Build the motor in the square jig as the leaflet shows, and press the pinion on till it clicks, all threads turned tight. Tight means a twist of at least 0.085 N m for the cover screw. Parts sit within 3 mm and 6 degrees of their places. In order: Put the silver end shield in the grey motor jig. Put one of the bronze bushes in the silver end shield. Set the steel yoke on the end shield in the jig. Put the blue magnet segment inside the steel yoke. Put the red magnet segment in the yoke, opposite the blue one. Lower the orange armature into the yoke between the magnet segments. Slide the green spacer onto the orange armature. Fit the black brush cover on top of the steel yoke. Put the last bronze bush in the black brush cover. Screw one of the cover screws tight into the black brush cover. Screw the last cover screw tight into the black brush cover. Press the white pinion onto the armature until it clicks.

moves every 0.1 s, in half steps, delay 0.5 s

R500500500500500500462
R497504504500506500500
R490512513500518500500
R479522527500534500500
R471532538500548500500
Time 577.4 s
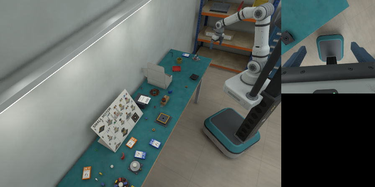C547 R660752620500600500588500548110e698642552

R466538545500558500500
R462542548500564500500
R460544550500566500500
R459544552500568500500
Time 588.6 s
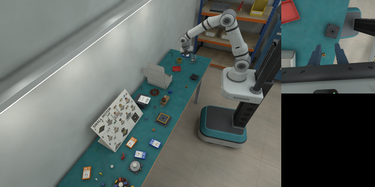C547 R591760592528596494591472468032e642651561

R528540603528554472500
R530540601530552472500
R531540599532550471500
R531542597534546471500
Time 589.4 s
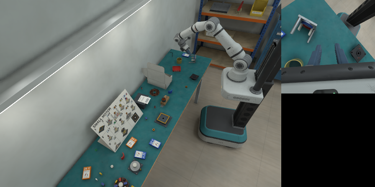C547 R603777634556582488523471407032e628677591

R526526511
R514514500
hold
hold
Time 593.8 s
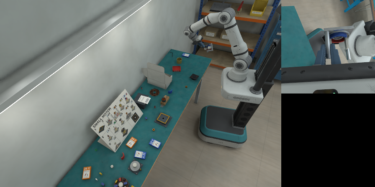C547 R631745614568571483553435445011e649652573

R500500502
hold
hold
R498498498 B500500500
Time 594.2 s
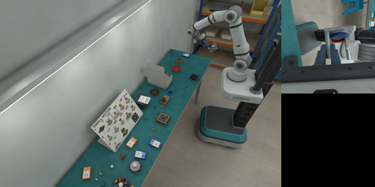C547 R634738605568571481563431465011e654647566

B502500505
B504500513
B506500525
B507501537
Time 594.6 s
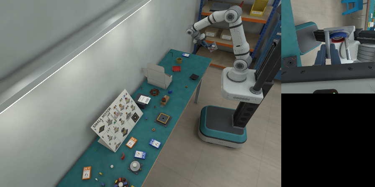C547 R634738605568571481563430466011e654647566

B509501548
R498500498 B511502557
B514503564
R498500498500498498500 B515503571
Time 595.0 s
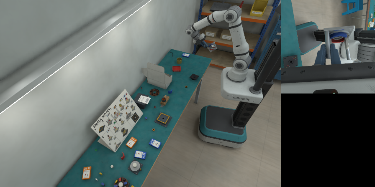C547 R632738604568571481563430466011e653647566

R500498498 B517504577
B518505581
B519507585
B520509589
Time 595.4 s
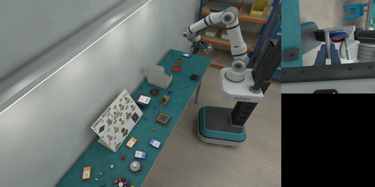C547 R621738598570571489566430473011e647647562

B521510593
B524513593
B525514592
B524514594
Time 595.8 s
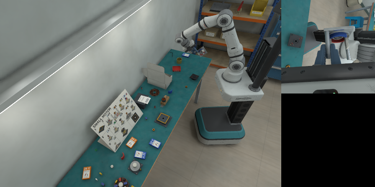C547 R603738584571570503570430487011e636647554

B525517594
B525520592
B524520596
B522521594
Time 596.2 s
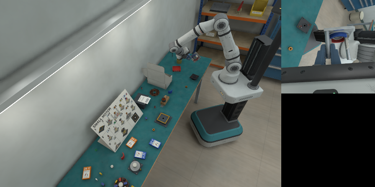C547 R585738561568570520571430504011e624647541

R503498504 B523526584
B522528581
B518526582
B518531571
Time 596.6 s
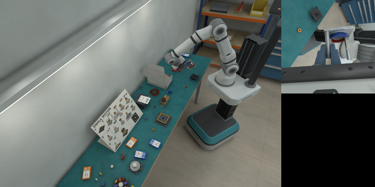C547 R571739533561570537568430522011e614647524

B517534560
B513533559
B512535554
B511539543
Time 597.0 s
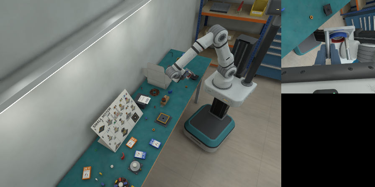C547 R565739503550570551560430539011e609648506

R501500494 B508539539
B506539533
R499498506 B504542521
B503543513
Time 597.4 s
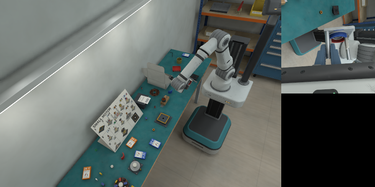C547 R564738481539570559552430549011e607648490

R500498502500502500500 B501543509
R501498504
hold
hold
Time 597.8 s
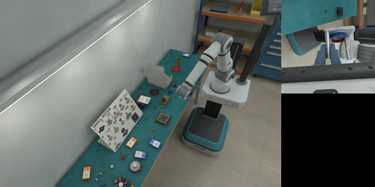C547 R566738467532571563545430555011e608647479

hold
hold
R500498500
hold
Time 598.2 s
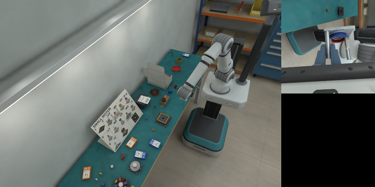C547 R566738465531571563545430555011e608647478

hold
R489508495497492492500 B500500500
R477518491494484483500
R464530487488472473500
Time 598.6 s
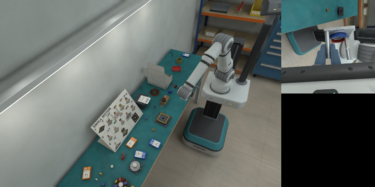C547 R567738466531571563545430555011e608647479

R449540483483466466500
R439548480481460460500
R437550480478458459500
R437554480478456457500
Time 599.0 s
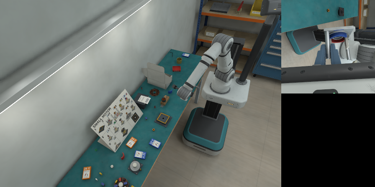C547 R566740465531571564540430559011e608648479

R437554478478454457500
R436556476478452457500
R438558474476452457500
R438564474476454457500
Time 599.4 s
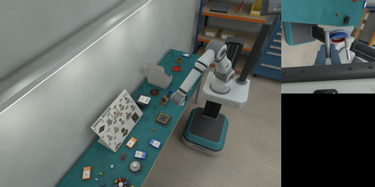C547 R555748461533571563506432573011e598654473

R438568476476454457500
R439574478476454459500
R442580478479456461500
R453580480482464468500
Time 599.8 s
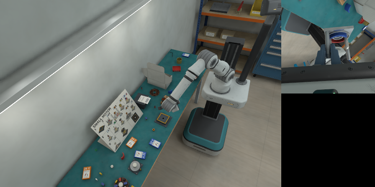C547 R541760456534571562462450578011e585666466

R464576485487474476500
R479560493492484485500
R492542497495492493500
R498520498
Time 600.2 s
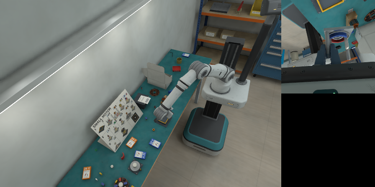C547 R528775451535571561427481565011e574681461

hold
hold
hold
hold
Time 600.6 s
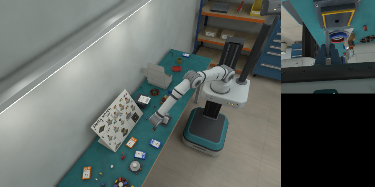C547 R521789449537571561415499553011e566697457

hold
R502496500
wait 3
R499510504
R495522509
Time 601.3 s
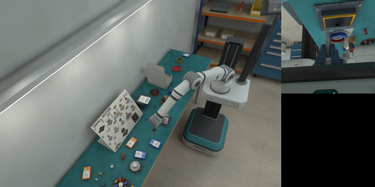C547 R521791449536571560415499552011e565699457

R495526509
R496520503
R500516500
R502514500
R500516502
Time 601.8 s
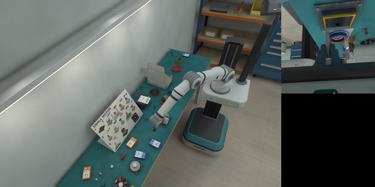C547 R521791449536571560415499552011e565699457

R500516500
R500510500
hold
hold
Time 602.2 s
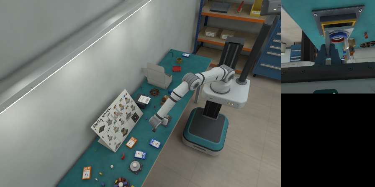C547 R521796450536571560415499552011e563702456

R502504500500502500517
hold
R500504502500500500500
hold
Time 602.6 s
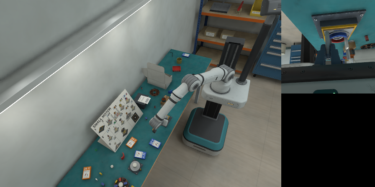C547 R521799450536571560415499552011e563704456

R500498500
hold
hold
hold
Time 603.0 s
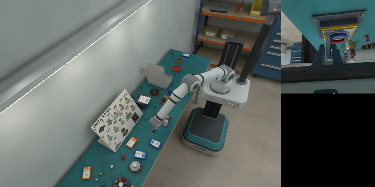C547 R521800450537571560415499553021e563705456

R500482502
R500464500
R500444500
R496434499498500502500
R482442488487500508500
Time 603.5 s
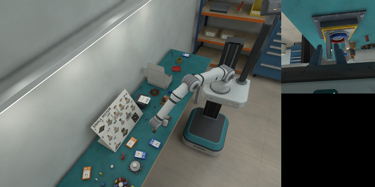C547 R521799450537571560415499553028e563705456

R467462478474500516506
R449486467461500523500
R436502458453500528500
R431512453448500531500
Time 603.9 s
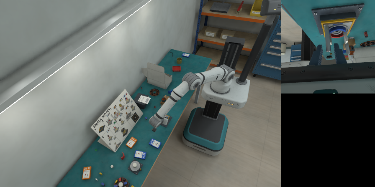C547 R521793450536571560415499553028e564700457

R429520453448500533500
R436526456452500531500
R444532461457500526500
R462534475470500518500
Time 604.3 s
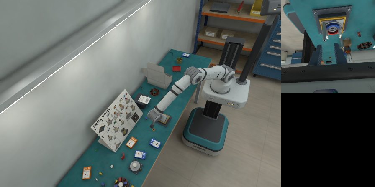C547 R514785445528583547415499553034e567691461

R480532487485500510500
R493520495494500503500
hold
R500500500
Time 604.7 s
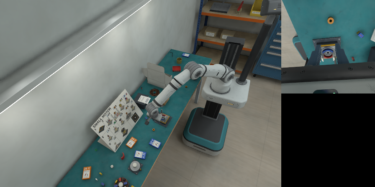C547 R500788436508599515415499553034e567686466

hold
hold
hold
R500500502
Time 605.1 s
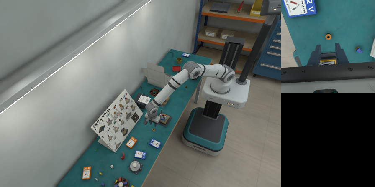C547 R495794432500600501416499554034e565687468

hold
hold
R500500500
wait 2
R500514500
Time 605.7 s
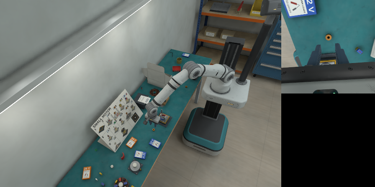C547 R495794432500600501416500554034e565687468

R500528500
R500548502
R500556502498500500500
R500562502
R500558502
R500546500
R500528500
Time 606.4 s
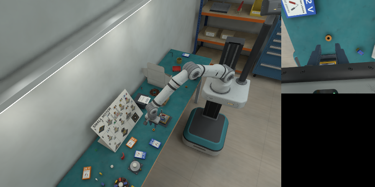C547 R495797432500600501416500554034e564689468

R500514500
hold
hold
R500498500500500500475
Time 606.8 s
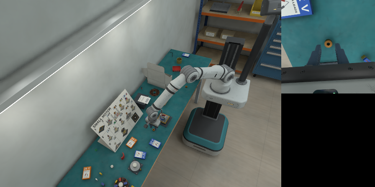C547 R495810433500600500416500554034e561695467

hold
hold
hold
hold
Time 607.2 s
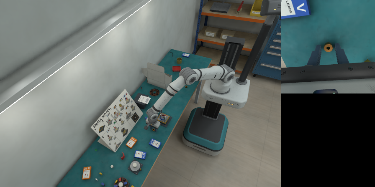C547 R495814433500600500416500554034e560698466

hold
hold
hold
R500482500
